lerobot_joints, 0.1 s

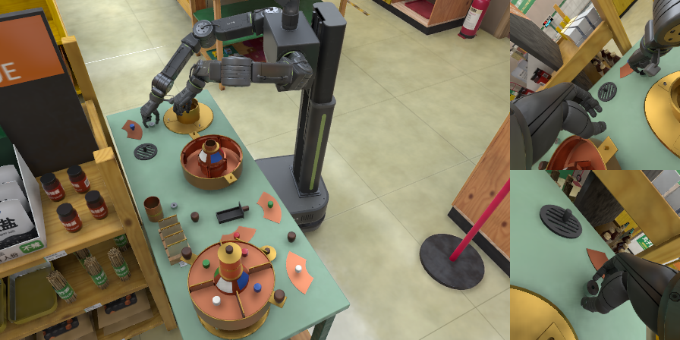R joints 83 10 -115 56 76 -31 34, 664 -13 16, 0 0 -100, 89 45 0, 21, tips 13 16 104, 12 63 105, 6 36 62, -8 34 55, -18 33 50. L joints 121 32 -129 120 63 -65 107, 507 120 174, 0 0 -100, -98 -20 0, 16, tips 13 -25 105, 20 -54 105, 5 -53 105, -9 -34 56, -18 -33 50. Torso joints 666. Base. Camera 453 1388 1170, -13 -66 -74, -98 18 1
{"right_j1.pos": 82.7, "right_j2.pos": 10.0, "right_j3.pos": -114.5, "right_j4.pos": 55.9, "right_j5.pos": 76.5, "right_j6.pos": -30.8, "right_j7.pos": 34.2, "right_grip.pos": 27, "right_thumb_x.pos": 12.8, "right_thumb_y.pos": 15.8, "right_thumb_z.pos": 104.2, "right_index_x.pos": 12.2, "right_index_y.pos": 63.1, "right_index_z.pos": 105.0, "right_middle_x.pos": 5.5, "right_middle_y.pos": 36.5, "right_middle_z.pos": 62.0, "right_ring_x.pos": -8.0, "right_ring_y.pos": 34.1, "right_ring_z.pos": 55.5, "right_little_x.pos": -17.8, "right_little_y.pos": 33.1, "right_little_z.pos": 50.2, "left_j1.pos": 121.3, "left_j2.pos": 31.6, "left_j3.pos": -129.1, "left_j4.pos": 120.0, "left_j5.pos": 62.7, "left_j6.pos": -64.6, "left_j7.pos": 107.1, "left_grip.pos": 19, "left_thumb_x.pos": 12.5, "left_thumb_y.pos": -25.3, "left_thumb_z.pos": 104.5, "left_index_x.pos": 19.6, "left_index_y.pos": -53.7, "left_index_z.pos": 105.4, "left_middle_x.pos": 5.2, "left_middle_y.pos": -53.4, "left_middle_z.pos": 105.0, "left_ring_x.pos": -8.6, "left_ring_y.pos": -34.1, "left_ring_z.pos": 55.5, "left_little_x.pos": -18.1, "left_little_y.pos": -32.7, "left_little_z.pos": 50.1, "t1.pos": 666.0, "forward.pos": 0.0, "left.pos": 0.0, "turn_left.pos": 0.0}

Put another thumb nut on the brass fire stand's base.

{"right_j1.pos": 82.7, "right_j2.pos": 10.0, "right_j3.pos": -114.5, "right_j4.pos": 55.9, "right_j5.pos": 76.5, "right_j6.pos": -30.7, "right_j7.pos": 34.1, "right_grip.pos": 18, "right_thumb_x.pos": 12.8, "right_thumb_y.pos": 20.8, "right_thumb_z.pos": 104.2, "right_index_x.pos": 13.2, "right_index_y.pos": 59.1, "right_index_z.pos": 105.0, "right_middle_x.pos": 5.5, "right_middle_y.pos": 36.5, "right_middle_z.pos": 62.1, "right_ring_x.pos": -8.0, "right_ring_y.pos": 34.1, "right_ring_z.pos": 55.5, "right_little_x.pos": -17.6, "right_little_y.pos": 33.1, "right_little_z.pos": 50.3, "left_j1.pos": 121.3, "left_j2.pos": 31.6, "left_j3.pos": -129.1, "left_j4.pos": 120.0, "left_j5.pos": 62.7, "left_j6.pos": -64.6, "left_j7.pos": 107.1, "left_grip.pos": 20, "left_thumb_x.pos": 12.3, "left_thumb_y.pos": -25.3, "left_thumb_z.pos": 104.5, "left_index_x.pos": 19.6, "left_index_y.pos": -54.2, "left_index_z.pos": 105.5, "left_middle_x.pos": 5.3, "left_middle_y.pos": -53.8, "left_middle_z.pos": 105.0, "left_ring_x.pos": -8.7, "left_ring_y.pos": -33.4, "left_ring_z.pos": 54.9, "left_little_x.pos": -17.5, "left_little_y.pos": -33.0, "left_little_z.pos": 49.2, "t1.pos": 666.0, "forward.pos": -0.1, "left.pos": 0.1, "turn_left.pos": 0.0}
